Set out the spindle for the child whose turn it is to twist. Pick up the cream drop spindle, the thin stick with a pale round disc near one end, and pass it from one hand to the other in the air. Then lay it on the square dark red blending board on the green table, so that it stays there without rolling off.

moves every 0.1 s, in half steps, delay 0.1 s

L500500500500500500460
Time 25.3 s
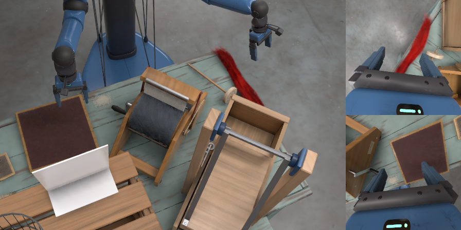C563 R429865448505596473402499480094e426831540 L627875524527594477432501427094e545831581

L492502497502504498460
L478508494502512496460
L459514481507528493460
L443518463511546489469
L438518453515558483500
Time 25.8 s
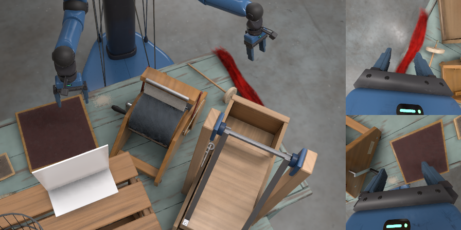C563 R429865448505596473402499480094e426831540 L621877521527593476421507439056e542832582

L438518451518564481500
L444514451518566481500
L445512457518568481500
L447512461518568481500
L449510464518566481500
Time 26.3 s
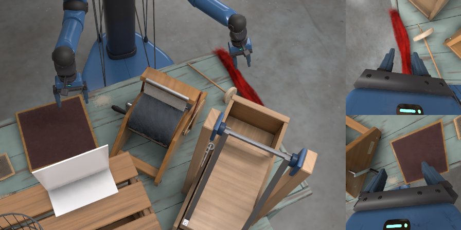C563 R429865448505596473402499480094e426831540 L605881508529592475404529498046e536832584

L449510468518566481500
L448510472518566481500
L446510475518566479500
L446510479518566479500
L445512485518564479500
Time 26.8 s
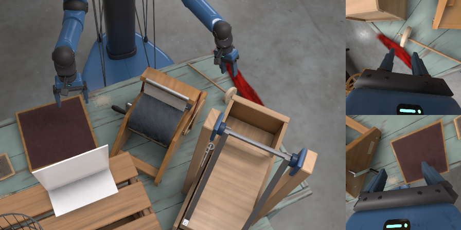C563 R429865448505596473402499480094e426831540 L589884500530591472435541564046e532833586

L442512493518564479500
L442512501518566477500
L443514509518566477500
L446516520520566478500
L447516530520564478500
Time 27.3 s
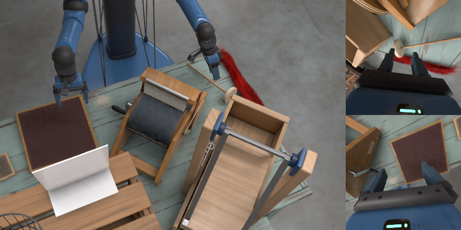C563 R429865448505596473402499480094e426831540 L573888501531590469494534594046e528833595

L454518544520564476500
L461520555520564476500
L473524562518562477500
L482528567518558477500
L493530562516550481500
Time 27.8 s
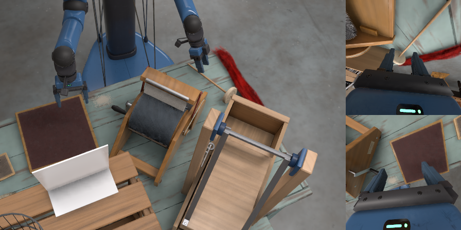C563 R429865448505596473402499480094e426831540 L564895517533588466554512583046e523830612

L502532550513538485500
L507530533509526489500
L509524513505516492500
L506514502502508496500
hold
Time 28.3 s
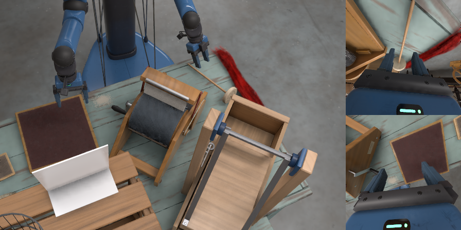C563 R429865448505596473402499480094e426831540 L565901524533588465572500569046e520829617

L502500500
hold
L500500500
L502510494
L509528487
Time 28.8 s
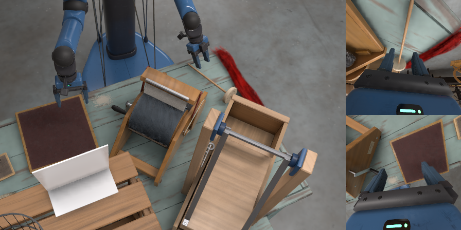C563 R429865448505596473402499480094e426831540 L565902524533588465572500569046e520829617

L518548481
L524564474
L524566474
L520554478
L513538485
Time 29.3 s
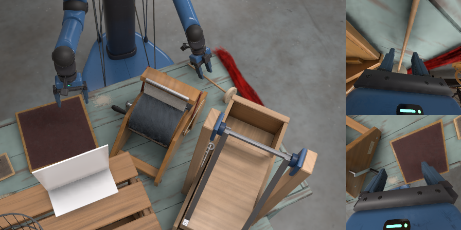C563 R429865448505596473402499480094e426831540 L571918517533588465572500569046e524832604

L509524491
L504512496
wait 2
L500498500500500500460
L500500500500500500460
L500500500500500500460
hold
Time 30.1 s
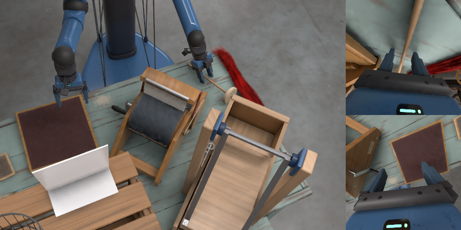C563 R429865448505596473402499480094e426831540 L572921516533588465572500569046e525832601

L500498500500500500460
hold
L498500502
hold
hold
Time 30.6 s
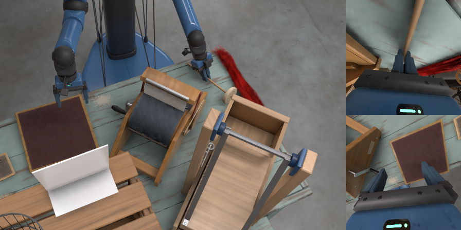C563 R429865448505596473402499480094e426831540 L572921516533588465572500569008e525832601

L500500500
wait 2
R500498500500500500460 L500482500
R500498500500500500460 L496460502
R500500500500500500460 L488426503500500500500
R500500502500500500460 L480398504
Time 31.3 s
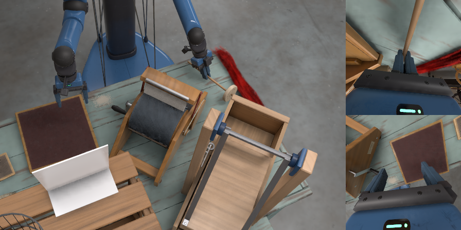C563 R429865448505596473402499480085e426831540 L572915516533588465572500569008e524832603

R500498502500500500469 L474384504500502502500
L470380501498502506500
L468378499497502508500
L466378497497502508500
L466378493497502508500
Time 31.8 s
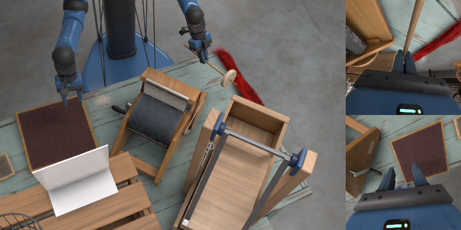C563 R429865448505596473402499480046e426831540 L564883517529589464573504568008e522830614

L467378487497504510500
L470378479497510508500
L472380472500518506500
R510490497498492500500 L473386460502526502500
R524478496498482502500 L474392446502536498500
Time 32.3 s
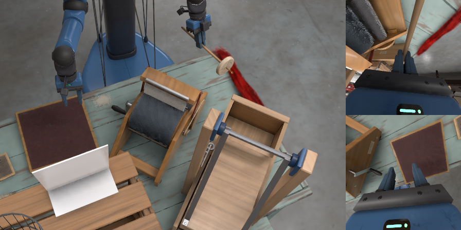C563 R430864448505596473402499478046e426831540 L554847511517590460581510558008e526832603

R544464500496466502500 L474406430502544496500
R560452505494452503500 L475424418502548494500
R563448509492442505500 L471450411501550490500
R561450511490436505500 L467472409499552488500
R559452513488434505500 L463488413497552488500
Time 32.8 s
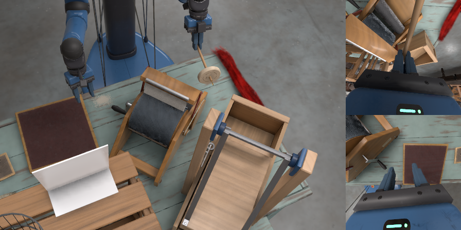C563 R445852449514595471423492437046e429831538 L546830489505590457599502516008e533831572

R555454513486436505500 L459498418495552486500
R555454511484436505500 L454506424495552484500
R553454508482436504500 L452508428495552484500
R552454506480438504500 L447508433493552483500
R554452504477438506500 L443510437493552483500
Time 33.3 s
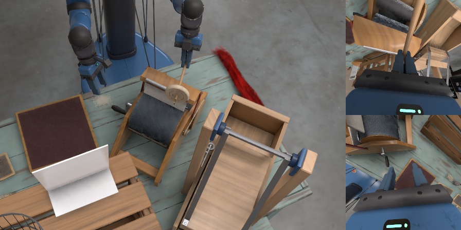C563 R460840451528591468473476407046e431830536 L533831469496589454593487467008e531827559

R554450500475438506500 L439508439493552483500
R553448494473438506500 L435502440491550483500
R553442484473440506500 L429496442490550481500
R552438472471444506500 L425488442490548481500
R546440454471448506500 L432480446493538485500
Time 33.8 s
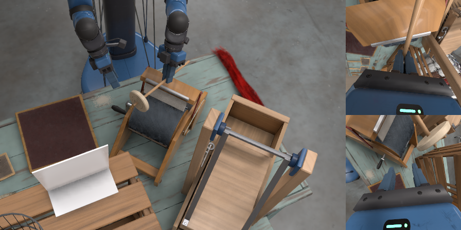C563 R474824448541584466528452417046e435827527 L514831452489587452564469430008e526822548

R542448435473452506500 L444472455495526492500
R536478433484470503500 L462474469496514496500
R531510440492488501500 L479480482
R525526460 L491488493
R520528482
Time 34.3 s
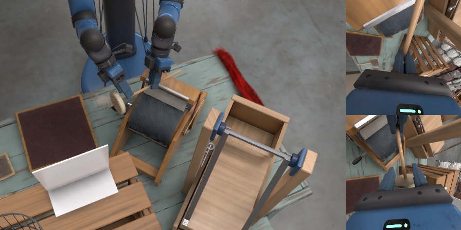C563 R484821432547581465548444433046e439821514 L505825445487586451553465423008e522817540

R513520493
R506512497
hold
hold
hold
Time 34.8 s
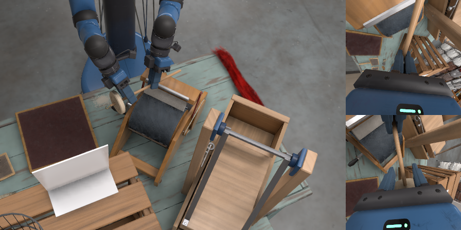C563 R486824431547581465548443433046e439821515 L505825445486586451553465423008e522817541

hold
R500500502500500500460
R500500502500500500460
R500500500500500500460
hold
R500498500500500500460
hold
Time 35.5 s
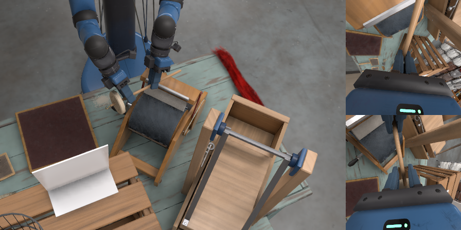C563 R486824431547581465548443433012e439821515 L505825445486586451553465423008e522817541

hold
hold
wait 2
L500500500500500500528
hold
hold
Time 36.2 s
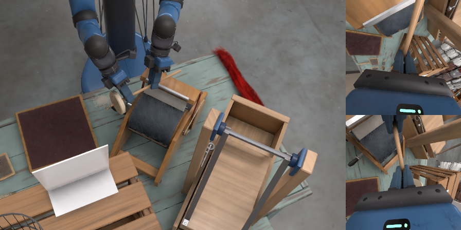C563 R486824431547581465548443433008e439821515 L505825445486586451553465423009e522817541

hold
hold
hold
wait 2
L508474519
R496500502 L521450538
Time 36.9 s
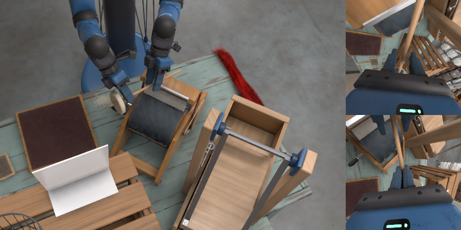C563 R486824431547581465548443433008e439821515 L506823446486586451553465423036e522817541

R482504500 L536446551
R462508499 L548456554
R429516504502506500500 L543472542
R399524510506512502500 L528488524
R382530516508518503500 L515496511
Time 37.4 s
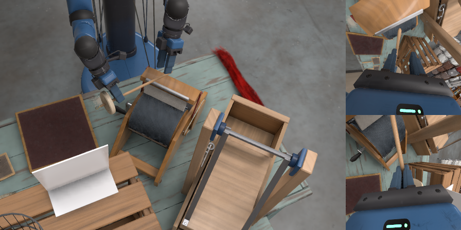C563 R474827431545582464546444431008e435822517 L515814457486586451553465423036e526819543

R378534522508524503500
R379538526508528505500 L500500500500500500500
R381542528509530507500
R385550529509534507500
R387556527507536507500
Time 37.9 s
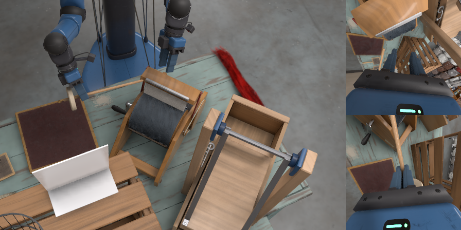C563 R438839439532586461526452416008e424829531 L516814457486586451553465423036e527819543

R392564525505538508500
R396570523503540508500
R402580520501540508500
R408588518501540508500
R416594515499538508500
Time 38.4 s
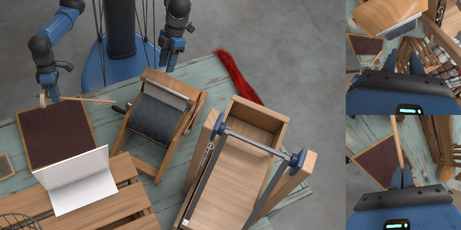C563 R410859445511589456497456410008e423832545 L516814457486586451553465423036e527819543

R425602512497536510500
R435608507495534510500
R444614503493532507500
R456616500494526505500
R468614499496520506500
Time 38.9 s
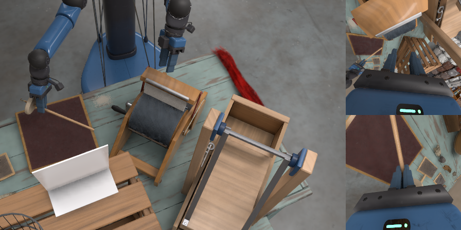C563 R393889447492588452473452416008e424833551 L516814457486586451553465423036e527819543

R480598496
R492580497498504502500
R498558498
R500538500
R500522500 L500498502
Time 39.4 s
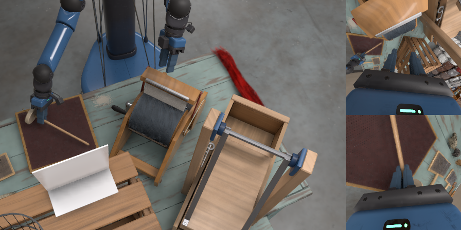C563 R390909447487587452470450419008e422832547 L516814457486586451553465423036e527819543

R500512500
hold
hold
hold
R500500500500500500526
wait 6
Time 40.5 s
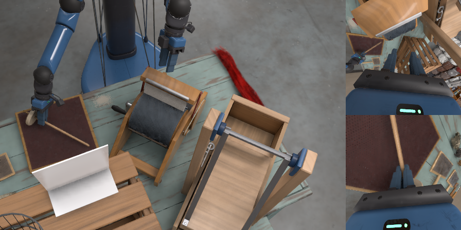C563 R390911447488587452469450419008e422832546 L516814457486586451553465423036e527819543

hold
hold
hold
R501490506
R503476512
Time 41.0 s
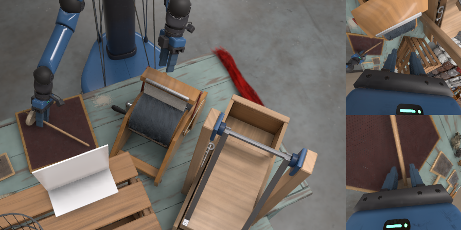C563 R390911447488587452470450419034e422832546 L516814457486586451553465423036e527819543

R506452525
R509424537
R511402541
R509392541
R507396535
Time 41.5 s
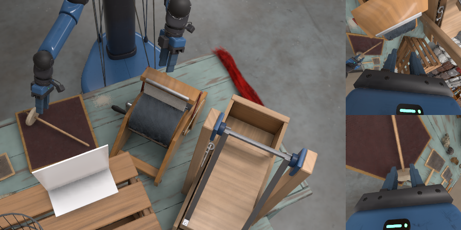C563 R393892455488587451470450419034e426833557 L516814458486586451553465423036e527819543

R506410527
R504432520
R503456512
R501476506
hold
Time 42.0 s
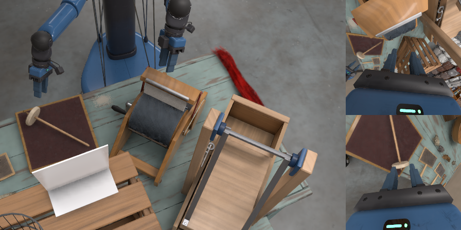C563 R394873461488587452470450419034e428833564 L516814458486586451553465423036e527819543

hold
hold
hold
hold
hold
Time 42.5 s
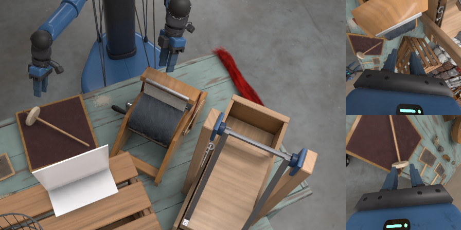C563 R394873461488587452470450419034e428833564 L516814457486586451553465423036e527819543

hold
hold
hold
hold
hold
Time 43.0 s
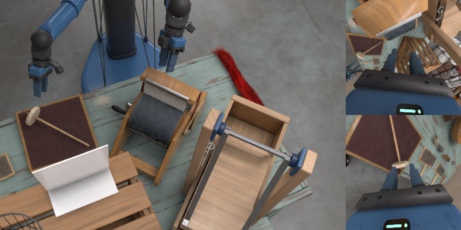C563 R394873461488587452470450419034e428833564 L516814458486586451553465423036e527819543

done
